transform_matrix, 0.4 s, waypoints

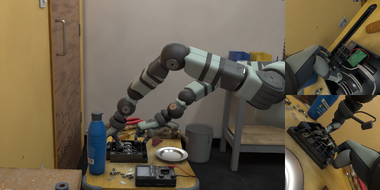R 525 266 30, 22 23 -95, 64 70 32, 5, tips 13 27 103, 13 52 106, 6 38 53, -9 36 46. L 566 393 24, -13 -16 -98, -78 -59 20, 30, tips 12 -10 91, 13 -68 91, 6 -36 62, -9 -34 56. Camera -259 1230 566, 61 -75 -26, -77 -63 3
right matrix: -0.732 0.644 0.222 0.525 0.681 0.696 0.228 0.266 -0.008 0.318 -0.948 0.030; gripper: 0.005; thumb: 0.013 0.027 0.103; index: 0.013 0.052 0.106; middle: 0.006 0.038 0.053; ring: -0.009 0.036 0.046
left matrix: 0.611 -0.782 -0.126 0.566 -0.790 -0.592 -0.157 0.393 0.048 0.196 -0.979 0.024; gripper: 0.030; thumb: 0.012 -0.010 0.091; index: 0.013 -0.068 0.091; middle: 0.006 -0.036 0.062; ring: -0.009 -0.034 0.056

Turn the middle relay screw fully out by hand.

right matrix: -0.735 0.643 0.216 0.523 0.678 0.701 0.222 0.265 -0.009 0.309 -0.951 0.021; gripper: 0.000; thumb: 0.016 0.054 0.091; index: 0.021 0.016 0.083; middle: 0.005 0.038 0.053
left matrix: 0.612 -0.781 -0.122 0.566 -0.789 -0.595 -0.152 0.402 0.046 0.190 -0.981 0.022; gripper: 0.029; thumb: 0.013 -0.010 0.090; index: 0.013 -0.068 0.092; middle: 0.006 -0.036 0.063
